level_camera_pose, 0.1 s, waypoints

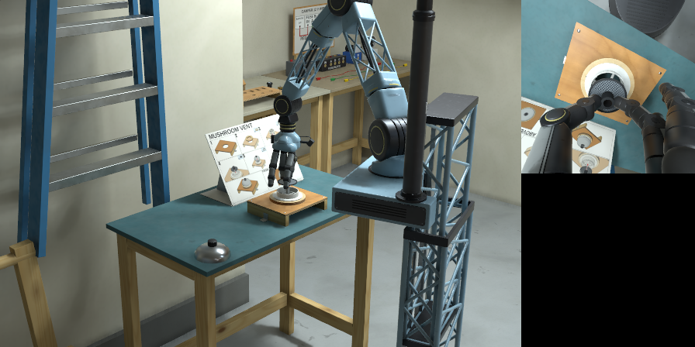R 99 982 2700, 0 100 -1, -37 0 -93, 18, tips 0 -22 175, 30 95 177, 0 19 177, -30 95 176. Camera 1989, 0 34 94, 100 0 0
R525746925500600499463500407018t500500500i500500500m500500500r500500500

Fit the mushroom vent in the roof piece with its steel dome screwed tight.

R525750925500600499463500407004t500510497m500483494r500500499
